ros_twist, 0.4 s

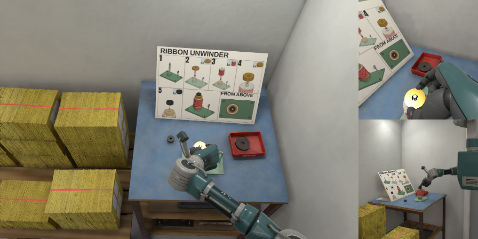R 561 -296 947, 64 16 -75, 25 -97 1, 21, tips 15 21 124, 14 69 125, 6 45 63, -10 43 56, -22 42 51. Base. Camera 87 -192 1821, 56 -2 -83, 1 -100 4

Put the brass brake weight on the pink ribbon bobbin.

twist: {linear: {x: -0.001, y: -0.001, z: -0.017}, angular: {x: 0.00, y: 0.00, z: 0.00}}
gripper: {position: 0.020}
thumb: {thumb_x: -0.005, thumb_y: -0.052, thumb_z: 0.012}
index: {index_x: -0.007, index_y: 0.049, index_z: 0.013}
middle: {middle_x: 0.000, middle_y: 0.000, middle_z: 0.000}
ring: {ring_x: 0.000, ring_y: 0.000, ring_z: 0.000}
little: {little_x: 0.000, little_y: 0.000, little_z: 0.000}
cmd_vel: {linear: {x: 0.000, y: 0.000}, angular: {z: 0.000}}
